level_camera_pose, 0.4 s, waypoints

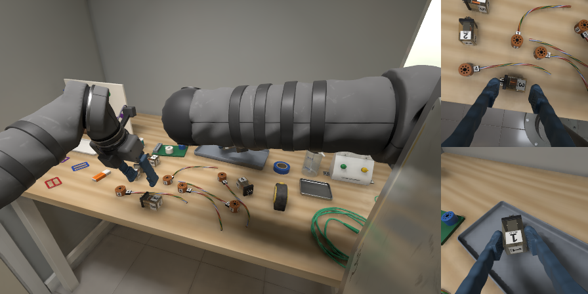R 32 418 777, -35 53 77, 91 0 41, 34. L -206 354 456, 12 91 39, 96 0 -29, 50. Camera 1292, 1 49 87, 100 -2 0
R508605444465553577591500541034 L449589364512591539596500471050

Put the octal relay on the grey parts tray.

R508606444465553577591500541024 L449588364
